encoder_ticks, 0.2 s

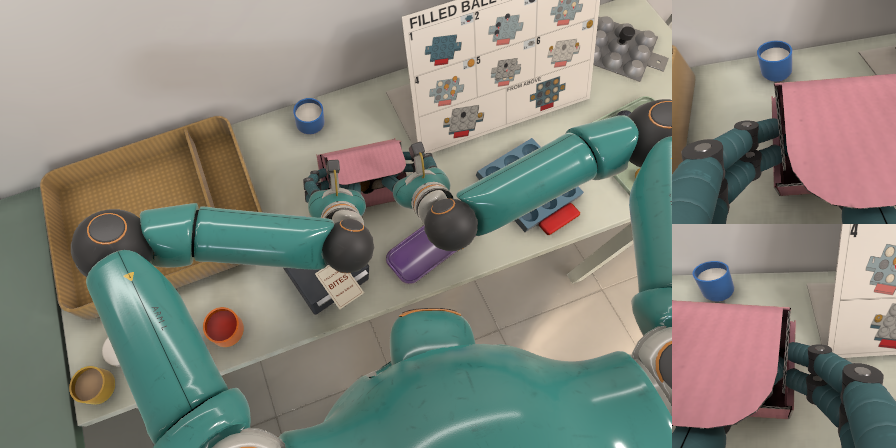R joints 89 47 -84 131 -152 93 10, 484 -71 102, 79 2 -61, 8 -99 7, 0, tips 0 -6 145, 12 9 147, -12 7 146. L joints 93 46 -88 129 -151 91 11, 486 61 101, 79 -3 -61, -10 -99 -8, 0, tips 0 6 145, 12 -9 147, -12 -7 146. Torso joints 471. Base. Camera 61 112 885, 40 -5 -92, -22 -97 -4
3066,2587,1090,3534,314,3101,2162,0,0,-6,145,12,9,147,-12,7,146,3106,2573,1050,3518,330,3080,2176,0,0,6,145,12,-9,147,-12,-7,146,471,0,0,2048

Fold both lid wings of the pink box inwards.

3053,2575,1062,3544,244,3125,2181,0,0,8,138,12,-9,140,-12,-2,143,3098,2562,1021,3530,265,3099,2199,0,0,-7,139,12,6,141,-12,2,141,471,0,0,2048
